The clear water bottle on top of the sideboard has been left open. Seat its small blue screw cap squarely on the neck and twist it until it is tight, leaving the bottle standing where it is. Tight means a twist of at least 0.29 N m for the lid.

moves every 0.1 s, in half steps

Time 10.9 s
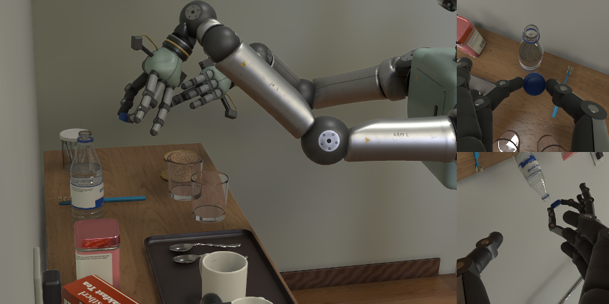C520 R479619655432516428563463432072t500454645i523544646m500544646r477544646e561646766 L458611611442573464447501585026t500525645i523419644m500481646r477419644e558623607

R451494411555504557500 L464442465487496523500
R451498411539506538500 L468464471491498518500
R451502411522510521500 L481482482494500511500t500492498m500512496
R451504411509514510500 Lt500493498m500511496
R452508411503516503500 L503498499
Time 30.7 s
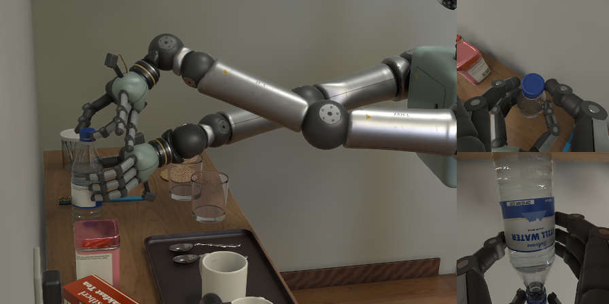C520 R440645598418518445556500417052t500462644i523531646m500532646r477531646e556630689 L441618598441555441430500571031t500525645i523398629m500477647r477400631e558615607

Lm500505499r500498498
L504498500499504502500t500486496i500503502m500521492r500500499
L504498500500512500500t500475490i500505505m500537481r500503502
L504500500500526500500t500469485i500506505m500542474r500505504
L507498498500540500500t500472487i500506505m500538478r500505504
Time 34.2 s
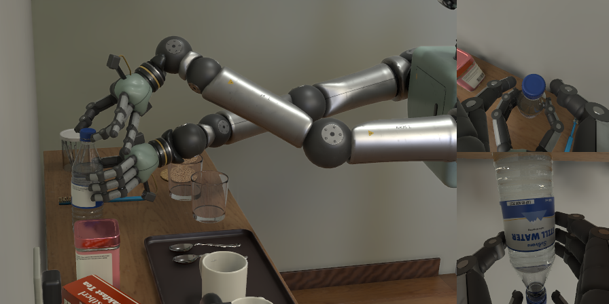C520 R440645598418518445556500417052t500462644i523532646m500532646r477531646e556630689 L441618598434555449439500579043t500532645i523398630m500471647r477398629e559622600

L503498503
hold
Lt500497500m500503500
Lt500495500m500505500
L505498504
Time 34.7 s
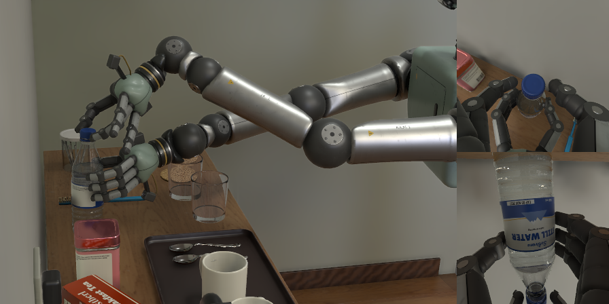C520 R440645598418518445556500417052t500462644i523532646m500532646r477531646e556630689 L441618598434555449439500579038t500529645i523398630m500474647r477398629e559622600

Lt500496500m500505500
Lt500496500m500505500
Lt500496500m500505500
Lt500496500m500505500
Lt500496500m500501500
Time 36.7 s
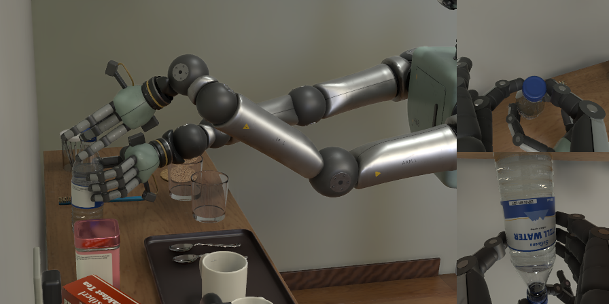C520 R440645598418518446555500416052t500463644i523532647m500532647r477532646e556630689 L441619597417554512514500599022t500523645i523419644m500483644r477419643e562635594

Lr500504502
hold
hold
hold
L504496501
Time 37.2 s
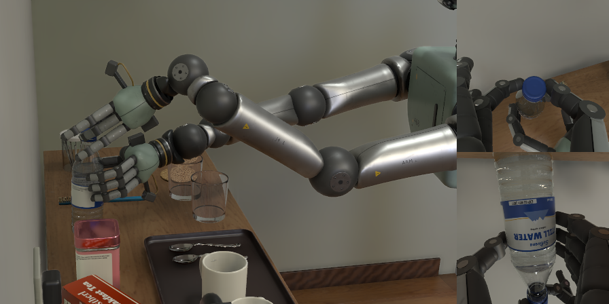C520 R440645598418518446555500417052t500463644i523532647m500532647r477532646e556630689 L441619597417554512514500599022t500523644i523420645m500483644r477422645e562635594

hold
Rt500520497i500487497m500487497
hold
hold
L504494500500512500500
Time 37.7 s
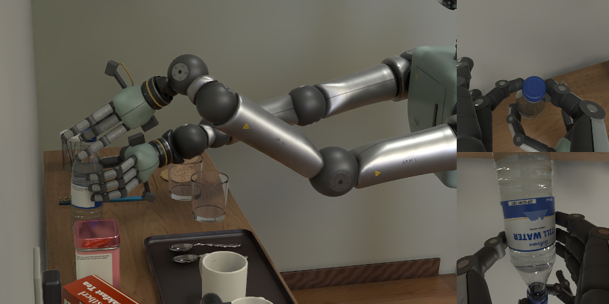C520 R440645598418518446555500416052t500463645i523532647m500532647r477532646e556630689 L440619597417554513515500599022t500523644i523420645m500483644r477422645e562635594

L504496500500522500500
L503496499500530500500
L503496499500532500500i500501500m500542476
L504496501500524500500
L506496500500512500500
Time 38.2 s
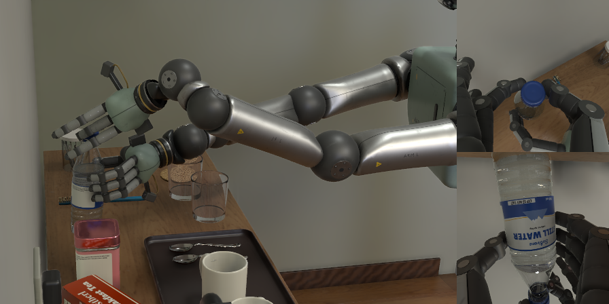C520 R440644597418518446555501417052t500463645i523532647m500533647r477533646e556630689 L440619597422555531537500593017t500519643i523421645m500484644r477422645e561625591

L506496500500506500500
Lt500472485i500501500m500537477
Rt500519496m500485497r500484497 Lt500478489m500529479
hold
Lt500510505i500480489m500484506r500481489
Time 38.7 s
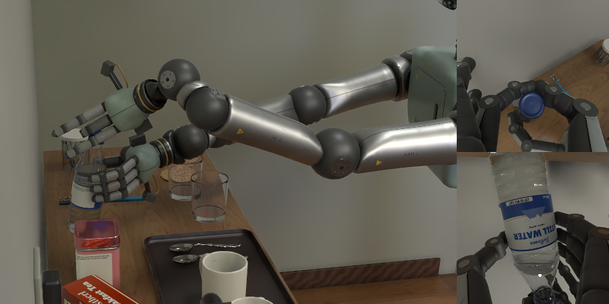C520 R440644597418518445556502417052t500464645i523532647m500534647r477534646e556630689 L440618597422554532538500592000t500510641i523422645m500498640r477422645e561624591

L507498498t500513504i500480488m500480506
L508498497t500516504i500482489m500477506r500484490
L507500498t500518502i500489491m500480503r500490492
L508500501t500519501i500493494m500485501r500492493
L510498502t500517500r500494495
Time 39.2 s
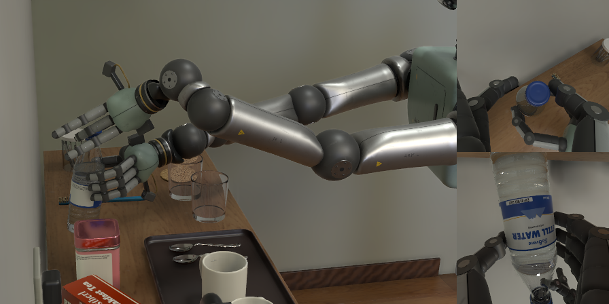C520 R439644598418518446555500417052t500462645i523531646m500532646r477532646e556630689 L441618597422555532538500592043t500532645i523401632m500471647r477399631e561625591

L509496504t500507500i500496496e502498494
L507496503t500500499i500496496e501494492
L507496503t500496500
L509498504
L509498505
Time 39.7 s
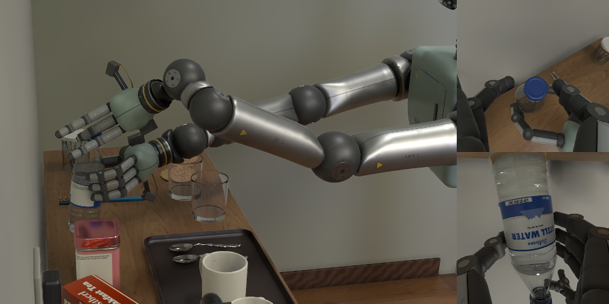C520 R440644598418518445555500417052t500462645i523531646m500532646r477532646e556630689 L443618597423555532538500592049t500535645i523401632m500468647r477397629e561626590

L507496505
L506496502
hold
hold
hold
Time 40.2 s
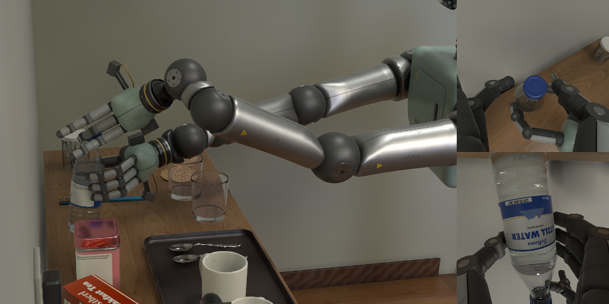C520 R440644598418518445556500417052t500462645i523531646m500532646r477532646e556630689 L443618597423555532538500592048t500534645i523401632m500468647r477397629e561626591

L505498504499490497500t500498500i500496497m500502500
L506498507498478495500t500496499m500506499
L507498509497464490500t500486497i500499499m500520495r500503502
L507496511498452489500t500499500i500498498m500502500r500501500
L508498514499444487500t500500501m500497501r500499499
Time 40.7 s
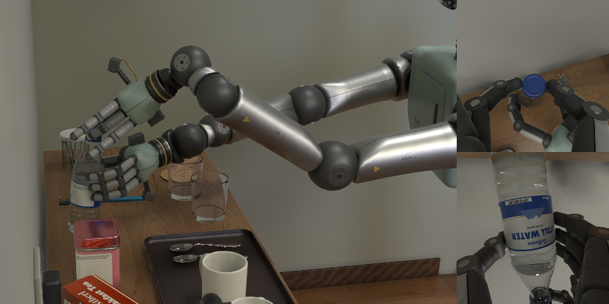C520 R440644598418518445556500417052t500462645i523531646m500532646r477532646e556630689 L444618597421561507508499600032t500527644i523399630m500477645r477400631e561632595

L506498513499440485500t500504501m500491502r500498498
L505498510500442483500
L503496508501444485500t500498500m500502500
L502496505502456490500t500495500m500505500
L501496503503470493500
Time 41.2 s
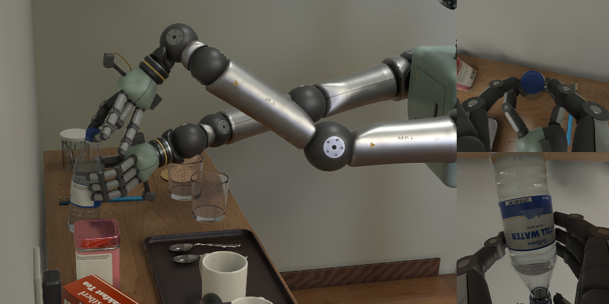C520 R440644598418518445556500417052t500462645i523531646m500532646r477532646e556630689 L445618598435571473461500592036t500528645i523397629m500474646r477398629e559623599

L502496501501484496500t500495500m500505500
Lt500495500m500505500
Lt500495500m500505500
L503498503500500500500t500500499m500505500
Lt500488496i500503502m500518493r500502502
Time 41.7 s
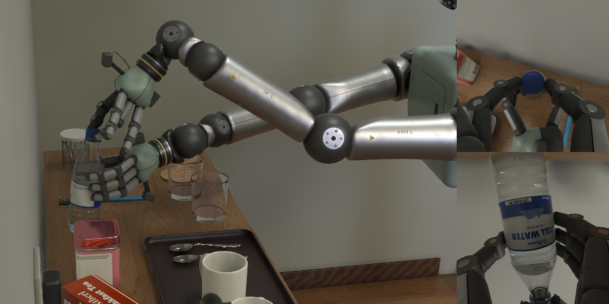C520 R440644598418518445555500417052t500462645i523531646m500532646r477532646e556630689 L445618598437572470457500590028t500524645i523397629m500478647r477398629e559620601

Lt500476490i500506505m500535482r500504503
Rt500521495i500490498m500488497r500488497 L501498503t500466483i500506505m500546470r500506505
L499498502i500506505m500544471r500506505
L497498503t500467483i500506505m500545471r500506505
L495498502t500468484i500507505r500507505
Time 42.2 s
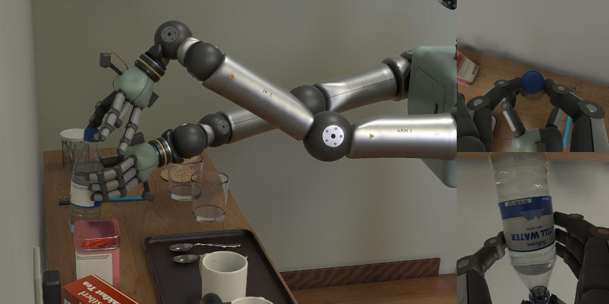C520 R439645598418519445556500417052t500462645i523530646m500531646r477531646e556630689 L444618598437572470457500590023t500521644i523406636m500480646r477405635e559619601

L493498502t500473488i500507504m500540477r500507504
L493498502t500479492i500507504m500533484r500507504
L493498502t500478491i500507504m500535483r500507504
L493498502t500474489i500507504m500539479r500506504
Lt500471486i500507504m500543474r500506503
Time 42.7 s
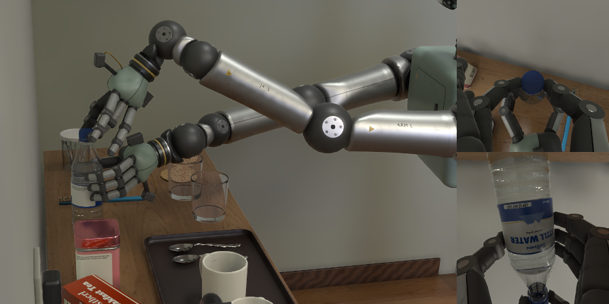C520 R439645598418519446555499417052t500461645i523530646m500531646r477531646e556630689 L441618598438572470457500590024t500521644i523416642m500480646r477415641e558615602

L501498503t500468484i500507504m500546470r500506503
Lr500506503
Lt500469484
Rm500490498r500489497 Lr500503502
hold
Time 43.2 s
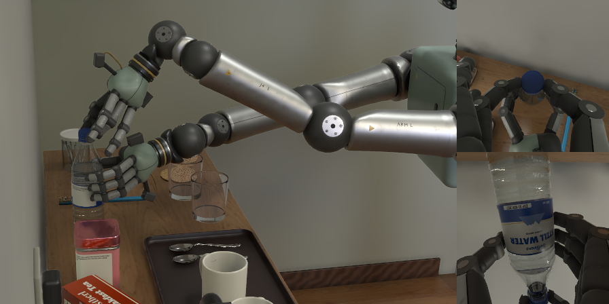C520 R439645598418519446555499417052t500461645i523530646m500531646r477531646e556630689 L441619598438572470457500590023t500521644i523422645m500480646r477422645e558615602

L503498503500502500500
L504498501500510500500
L504498500499518502500
L503498499499522502500e502506484
L503498499500522500500
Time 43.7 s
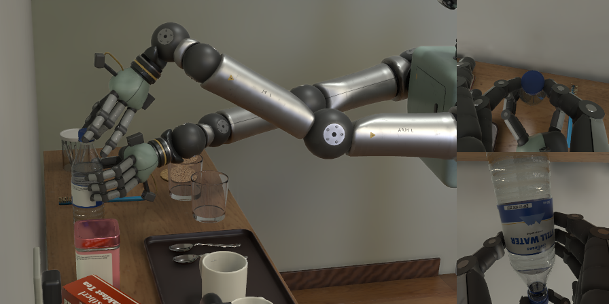C520 R439645598418519446555499416052t500461645i523530646m500531646r477531646e556630689 L441619598434572477468500595023t500521644i523422645m500480645r477422645e559617600

L504498501500516500500
hold
hold
L502498501500512500500
L502498501500520500500
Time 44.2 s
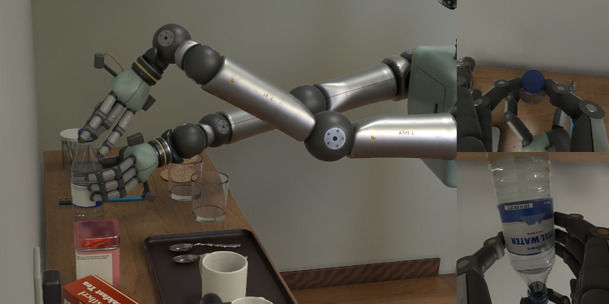C520 R439645598418519446554499416052t500461645i523530646m500531646r477531646e556630689 L441619598433572483476500597023t500521644i523422645m500481645r477422645e559618599

L502498501502516501500
hold
hold
L502498505t500471485m500542475
R507494503 L503498508498502499500t500476489m500535482r500501500
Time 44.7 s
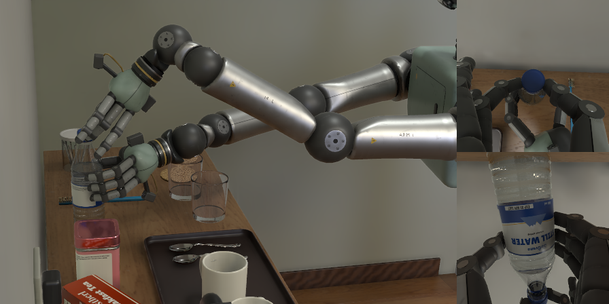C520 R439645598418519447554499416052t500461645i523530646m500531646r477531646e556630689 L441619598432572486480499598023t500521644i523422645m500481645r477422645e559618598

R507494505497496503500 L505498510498498499500t500480492m500530487
R508494507t500517497i500493499m500493499r500491498 L504498512499496502500t500486495m500522492
R508494507497498501500t500506500i500498500m500497500r500497500 L502498511499496502500t500495498m500508498r500499500
R507494505497498501500t500499500i500501500m500501500r500501500 L503498508500496500500t500499500m500501500
L504498506500498500500t500500499m500499500
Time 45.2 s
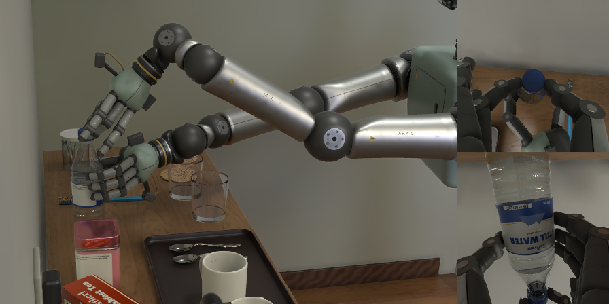C520 R439645599418518445555497417056t500458645i523531646m500532646r477533647e555631691 L441619600433572482475500597026t500523645i523422645m500479646r477422645e559618599

Ri500501500m500501500r500501500
Rt500501500i500501500m500501500 Lt500500499
Rt500499500i500503500m500503500r500503500 L504496501500500500500t500503500m500499500
Rt500495500i500509500m500509500r500509500 L506488500t500508500i500492496m500494500r500492496
R504494506t500491500i500515500m500513500r500514499 L510476497t500511500i500486492m500489500r500486492
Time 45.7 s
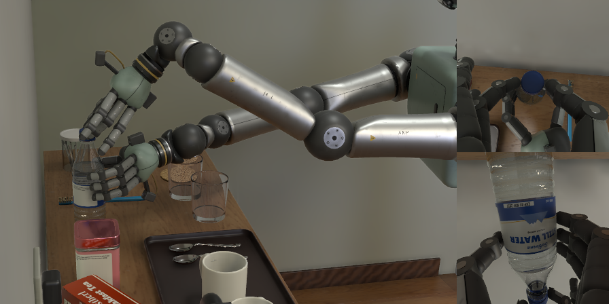C520 R440645599418517445556497417065t500455645i523537646m500538646r477538647e555631691 L442617599433572482475500597034t500527644i523419644m500475646r477419644e559618599

R508492507t500490499m500512500 L518460492t500508500i500483489m500488500r500481488
R513486511t500494500r500508500 L529448485t500505501i500484489m500494501r500487491
R524470516t500498500i500503500m500504500r500503500 L541448477i500488491r500489492
R533456525t500501500 L547454471i500492494r500492494
R541450528t500502500 L551462468m500501500
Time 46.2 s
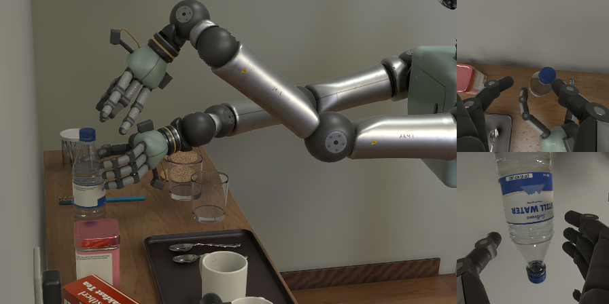C520 R445638603418517445555497417081t500449645i523548646m500548646r477548647e552634702 L451605593432572483475500597049t500534645i523399631m500467647r477399631e559618598

R542448529 L553468467i500498498
R542446529 L551476468
R541444528 L545478472
R541448528 L530486484i500497497
R537452527 L515492493
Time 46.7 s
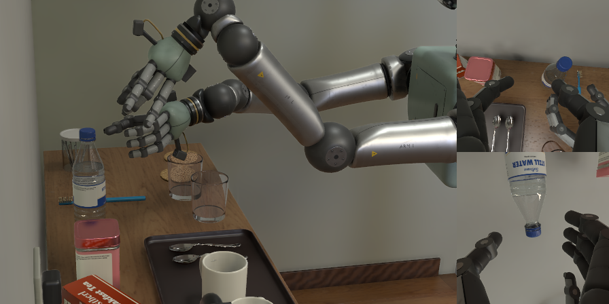C520 R456624610418517445555497417080t500450645i523548646m500548646r477548647e549635716 L461600586433572483475500597049t500534645i523400632m500468647r477398629e559623597

R526466521 L507496498i500496496
R518478513
R511490506 Li500496496
hold
Li500496496
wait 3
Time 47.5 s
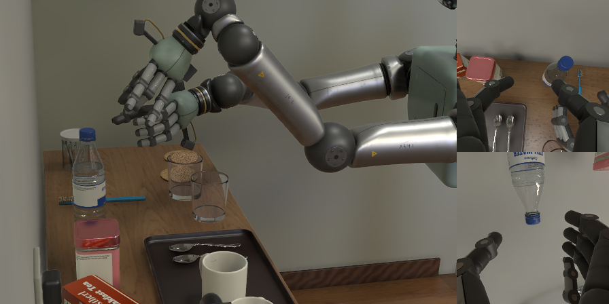C520 R459620612418517445556497417080t500450645i523548646m500548646r477548647e549635720 L462600585433572483475500597049t500534645i523400632m500468647r477398629e559623597

R500498500
R499498497
hold
hold
R503498503
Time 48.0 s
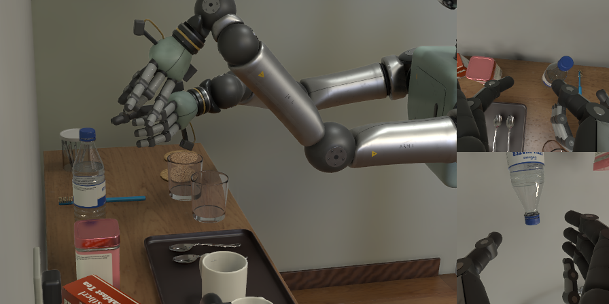C520 R459620612418517445556497417080t500450645i523548646m500548646r477548647e549635719 L462600585433572483475500597049t500534645i523400632m500468647r477398629e559623597

hold
hold
hold
hold
hold
